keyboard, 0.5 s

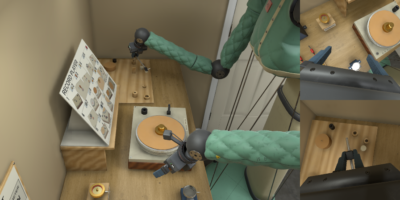R -65 830 1519, -21 86 46, 91 0 42, 21. L 92 741 584, -36 87 34, 69 0 73, 110. Base. Camera 1790, 2 62 79, 100 -4 0

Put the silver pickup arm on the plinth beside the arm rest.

R> d16 r10 s121 q15 x21
